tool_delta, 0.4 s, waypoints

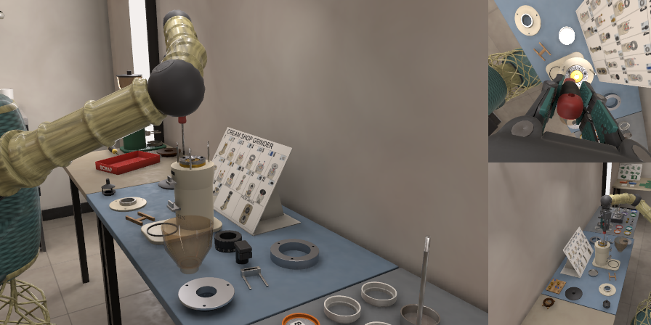R -196 186 1362, 0 100 -1, 99 -1 -17, 30. Base. Camera 594, 0 27 96, 100 1 0

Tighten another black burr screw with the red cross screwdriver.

R500500511500500522470 B500500500
